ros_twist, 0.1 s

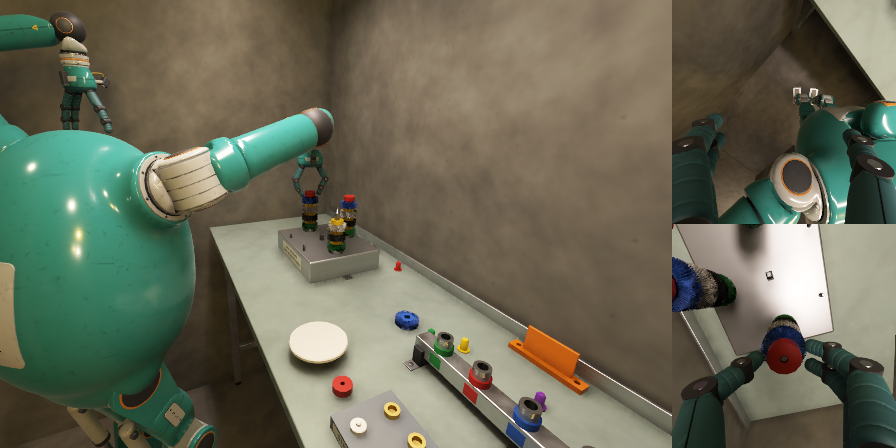R 589 -216 217, 1 0 -100, -58 81 -1, 45, tips 0 -31 145, 12 31 147, -12 31 146. L 189 266 427, 0 0 -100, 0 -100 0, 126, tips 0 75 145, 12 -74 147, -12 -74 147. Base. Camera -442 -690 489, 89 32 -33, 35 -94 3

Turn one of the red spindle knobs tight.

right_twist: {linear: {x: 0.000, y: 0.004, z: -0.002}, angular: {x: -0.04, y: -0.01, z: 2.09}}
right_gripper: {position: 0.045}
right_thumb: {thumb_x: 0.000, thumb_y: 0.000, thumb_z: 0.000}
right_index: {index_x: 0.000, index_y: 0.000, index_z: 0.000}
right_middle: {middle_x: 0.000, middle_y: 0.000, middle_z: 0.000}
left_twist: {linear: {x: 0.000, y: 0.000, z: 0.000}, angular: {x: 0.00, y: 0.00, z: 0.00}}
left_gripper: {position: 0.126}
left_thumb: {thumb_x: 0.000, thumb_y: 0.000, thumb_z: 0.000}
left_index: {index_x: 0.000, index_y: 0.000, index_z: 0.000}
left_middle: {middle_x: 0.000, middle_y: 0.000, middle_z: 0.000}
cmd_vel: {linear: {x: 0.000, y: 0.000}, angular: {z: 0.00}}
